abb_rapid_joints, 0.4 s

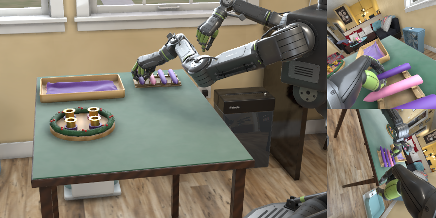R joints 70 29 -48 59 88 -82 -74, 622 -178 100, 24 1 -97, -1 100 1, 5, tips 15 32 124, 16 61 125, 6 44 74, -10 40 66, -22 39 60. L joints 62 11 -58 61 3 -82 95, 704 161 31, 35 1 -94, -61 -76 -23, 15, tips 15 -33 124, 23 -63 125, 5 -63 125, -10 -40 59, -21 -40 54. Torso joints 306. Base. Camera -649 1692 720, 58 -72 -38, -78 -63 1
T_ROB_R: MoveAbsJ [70.3,28.6,-47.6,58.8,88.5,-82.2,-74.4], vmax, fine, tool0;
T_ROB_R: g_MoveTo 5.1;
T_ROB_R: Set_thumb [14.8,32.1,124.2];
T_ROB_R: Set_index [15.6,60.8,125.1];
T_ROB_R: Set_middle [6.2,43.7,74.3];
T_ROB_R: Set_ring [-9.8,40.0,66.1];
T_ROB_R: Set_little [-21.5,39.3,59.6];
T_ROB_L: MoveAbsJ [62.1,11.2,-58.2,60.6,2.6,-82.2,94.9], vmax, fine, tool0;
T_ROB_L: g_MoveTo 15.3;
T_ROB_L: Set_thumb [14.5,-32.7,123.9];
T_ROB_L: Set_index [23.1,-62.6,124.9];
T_ROB_L: Set_middle [5.4,-63.4,125.1];
T_ROB_L: Set_ring [-10.0,-39.9,59.4];
T_ROB_L: Set_little [-21.0,-39.6,54.0];
Set_torso [305.9];
Set_base [0.0,0.0,0.0];

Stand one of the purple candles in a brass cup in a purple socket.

T_ROB_R: MoveAbsJ [70.3,28.6,-47.6,58.8,88.5,-82.1,-74.4], vmax, fine, tool0;
T_ROB_R: g_MoveTo 5.3;
T_ROB_R: Set_thumb [15.4,32.7,123.9];
T_ROB_R: Set_index [15.4,61.4,125.2];
T_ROB_R: Set_middle [6.2,43.6,74.2];
T_ROB_R: Set_ring [-9.9,40.2,65.7];
T_ROB_R: Set_little [-21.1,39.4,59.5];
T_ROB_L: MoveAbsJ [65.4,12.8,-58.8,63.8,5.6,-86.2,92.1], vmax, fine, tool0;
T_ROB_L: g_MoveTo 0.2;
T_ROB_L: Set_thumb [17.5,-58.8,113.8];
T_ROB_L: Set_index [21.5,-49.0,120.4];
T_ROB_L: Set_middle [5.5,-49.9,119.5];
T_ROB_L: Set_ring [-10.6,-41.6,56.2];
T_ROB_L: Set_little [-21.3,-41.4,51.0];
Set_base [0.1,0.0,0.0];
